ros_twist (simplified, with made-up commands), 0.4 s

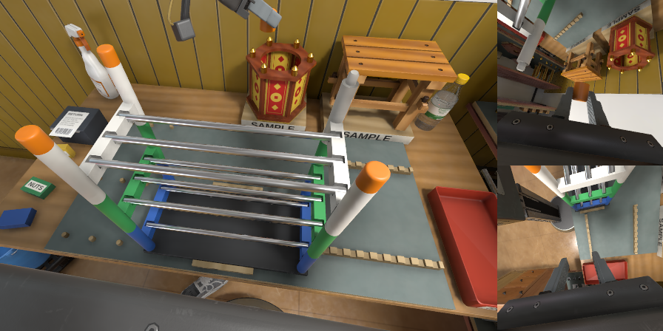R 361 -295 521, -13 13 -98, 99 8 -12, 44. L 567 46 534, 49 -61 -62, 78 63 0, 27. Base. Head 9 54. Camera 122 10 716, 58 9 -81, 15 -99 0

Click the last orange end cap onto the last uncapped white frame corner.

right_twist: {linear: {x: 0.000, y: 0.000, z: 0.000}, angular: {x: 0.00, y: 0.00, z: 0.00}}
right_gripper: {position: 0.044}
left_twist: {linear: {x: -0.119, y: -0.237, z: 0.017}, angular: {x: -0.04, y: -0.04, z: -0.34}}
left_gripper: {position: 0.000}
cmd_vel: {linear: {x: 0.000, y: 0.000}, angular: {z: 0.000}}
head: {pan: 0.00, tilt: 0.00}
